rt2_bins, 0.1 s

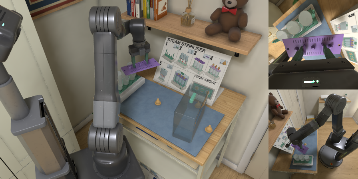R 391 424 991, 0 0 -100, 100 1 0, 66. Base. Camera -7 -545 1698, 26 71 -65, 92 -38 -6

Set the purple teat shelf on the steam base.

0 115 141 129 128 127 149 125 128 128 128
